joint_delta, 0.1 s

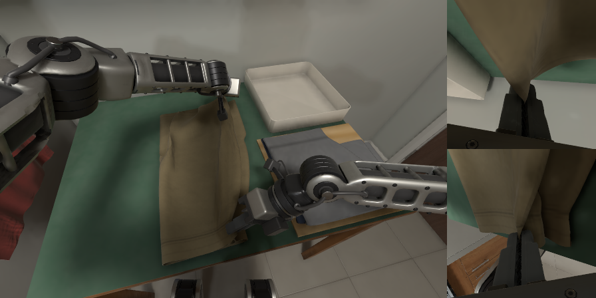R joints 50 50 -88 128 -104 45 -126, 239 -21 834, -17 67 -72, 18 -70 -69, 3. L joints 84 2 -115 54 -127 40 73, 671 -2 860, 70 -11 -71, 15 99 0, 3. Torso joints 409. Base. Head 0 53. Camera 115 0 1274, 61 0 -79, 0 -100 0

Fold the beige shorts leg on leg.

R490507497487518484466497 L482482499465501483485499 B500500500 E501499
